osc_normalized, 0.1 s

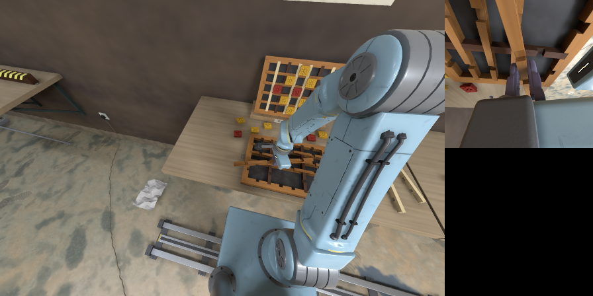R 409 58 78, 0 4 -100, -95 -31 -1, 13. Base. Camera 11 202 656, 57 14 -81, 24 -97 0

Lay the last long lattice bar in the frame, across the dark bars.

[-0.052, -0.096, -0.009, 0.001, -0.002, -0.104, 1.00, 0.000, 0.000, 0.000]
